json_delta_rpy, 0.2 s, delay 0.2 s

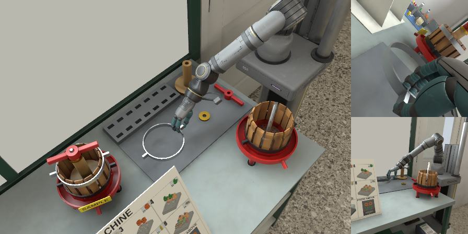R 590 -6 76, 21 0 -98, 98 -1 21, 18, tips 13 24 104, 20 55 105, 5 55 106. Base. Camera 1014 494 1024, -37 -46 -80, -73 69 -6

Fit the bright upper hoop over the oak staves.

{"arm": {"position": {"x": -16.5, "y": 16.2, "z": 28.4}, "rotation": {"roll": -0.1, "pitch": -0.1, "yaw": -1.6}, "grip": 0.04, "thumb": {"thumb_x": -1.5, "thumb_y": -0.2, "thumb_z": -0.1}}}
